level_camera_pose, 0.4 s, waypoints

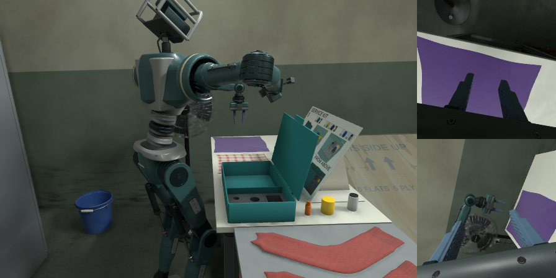R 261 146 1252, 7 21 97, 50 84 -22, 72. L 182 381 1673, 1 100 0, 100 -1 -1, 40. Base. Camera 1309, -1 28 96, 100 3 0
R565537563507521597550584478072 L546595668501600500600499499040 B500500500

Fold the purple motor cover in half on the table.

R565546577511520597504598479071 L546595668501600499600499499040
